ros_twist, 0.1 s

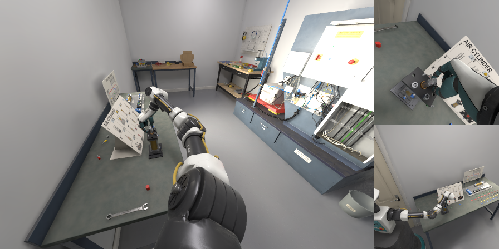R 412 -616 1036, 1 0 -100, 73 69 1, 6, tips 7 31 125, 24 59 126, 6 45 70, -10 42 62, -21 40 57. Base. Head -74 35. Camera 22 -92 1510, 21 -79 -58, -96 -27 1

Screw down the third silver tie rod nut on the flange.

twist: {linear: {x: 0.000, y: 0.000, z: 0.000}, angular: {x: 0.00, y: 0.00, z: 0.00}}
gripper: {position: 0.000}
thumb: {thumb_x: 0.027, thumb_y: 0.036, thumb_z: -0.009}
index: {index_x: -0.021, index_y: -0.037, index_z: -0.009}
middle: {middle_x: 0.000, middle_y: 0.000, middle_z: 0.000}
ring: {ring_x: 0.000, ring_y: 0.000, ring_z: 0.000}
little: {little_x: 0.000, little_y: 0.000, little_z: 0.000}
cmd_vel: {linear: {x: 0.000, y: 0.000}, angular: {z: 0.00}}
head: {pan: 0.00, tilt: 0.00}
